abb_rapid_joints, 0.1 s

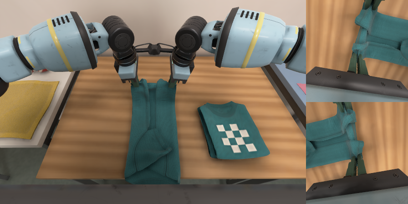R joints 117 23 -99 85 90 -71 -28, 572 -71 98, 11 15 -98, 99 -1 11, 6. L joints 111 22 -91 83 85 -77 -29, 575 64 97, 10 -14 -99, -99 1 -10, 5. Torso joints 415. Base. Head 0 54. Camera 183 0 512, 59 0 -81, 0 -100 0
T_ROB_R: MoveAbsJ [116.8,23.0,-99.3,84.9,90.3,-71.0,-28.0], vmax, fine, tool0;
T_ROB_R: g_MoveTo 5.8;
T_ROB_L: MoveAbsJ [111.1,21.6,-91.0,82.9,84.5,-77.1,-29.1], vmax, fine, tool0;
T_ROB_L: g_MoveTo 4.7;
Set_torso [415.1];
Set_base [0.0,0.0,0.0];
Set_head [-0.1,54.0];

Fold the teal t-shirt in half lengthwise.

T_ROB_R: MoveAbsJ [118.7,25.2,-98.9,91.3,88.8,-71.5,-23.5], vmax, fine, tool0;
T_ROB_R: g_MoveTo 4.8;
T_ROB_L: MoveAbsJ [112.6,23.9,-90.6,89.4,83.0,-77.7,-24.8], vmax, fine, tool0;
T_ROB_L: g_MoveTo 0.8;
